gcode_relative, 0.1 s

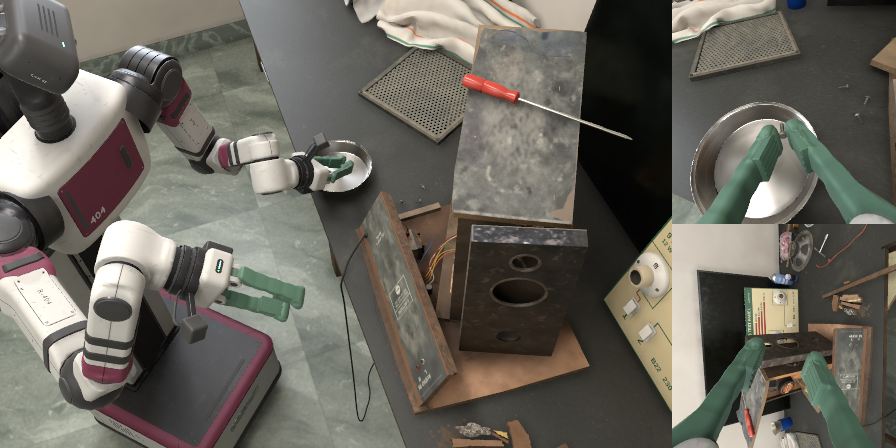R 581 -141 480, 80 34 -50, -50 -11 -86, 38. L 367 375 87, 33 79 -52, 94 -33 10, 6. Camera 933 -522 1349, -33 48 -81, 88 46 -8

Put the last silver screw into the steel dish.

T2 G91 G1 X-8.3 Y7.7 Z-5.3 A0.9 B1.2 C0.6 S0.1
